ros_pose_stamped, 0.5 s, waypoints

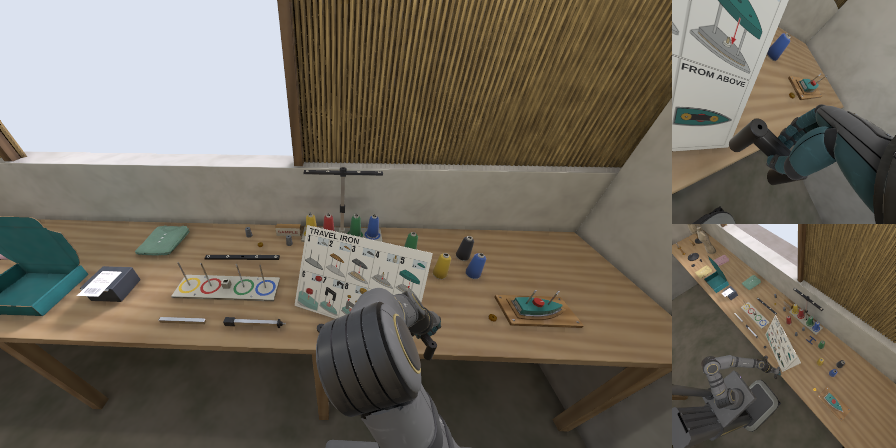R 422 -62 915, 0 0 -100, 46 -89 0, 15, tips 13 26 104, 16 54 105, 4 54 104. Base. Camera 27 163 1575, 80 3 -59, 4 -100 0
pose: {position: {x: 0.4217, y: -0.0616, z: 0.9146}, orientation: {x: 0.972, y: 0.235, z: 0.001, w: 0.001}}
gripper: {position: 0.0152}
thumb: {thumb_x: 0.0128, thumb_y: 0.0263, thumb_z: 0.1038}
index: {index_x: 0.0165, index_y: 0.0539, index_z: 0.1047}
middle: {middle_x: 0.0041, middle_y: 0.0544, middle_z: 0.1044}
base: {forward: 0.0000, left: 0.0000, turn_left: 0.000}

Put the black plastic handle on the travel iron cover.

pose: {position: {x: 0.4213, y: -0.0619, z: 0.9150}, orientation: {x: 0.972, y: 0.235, z: 0.000, w: 0.001}}
gripper: {position: 0.0003}
thumb: {thumb_x: 0.0148, thumb_y: 0.0513, thumb_z: 0.0928}
index: {index_x: 0.0164, index_y: 0.0366, index_z: 0.0981}
middle: {middle_x: 0.0036, middle_y: 0.0460, middle_z: 0.1014}
base: {forward: -0.0008, left: -0.1232, turn_left: 0.000}
